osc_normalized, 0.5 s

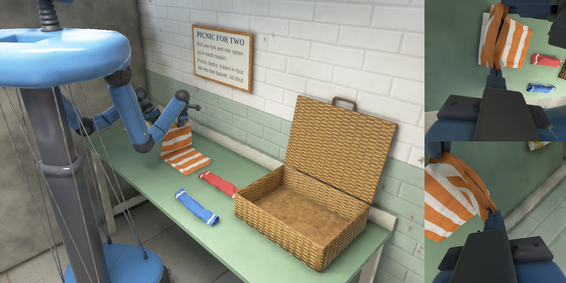R 493 -326 995, 41 23 -88, 74 47 47, 3. L 386 -244 996, 1 -40 -92, -54 -77 33, 2. Base. Camera -1116 -881 1772, 86 20 -47, 21 -98 -3

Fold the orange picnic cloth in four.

[0.000, 0.000, 0.000, 0.000, 0.000, 0.000, 0.92, 0.000, 0.000, 0.000, 0.000, 0.000, 0.000, 0.94, 0.000, 0.000, 0.000]
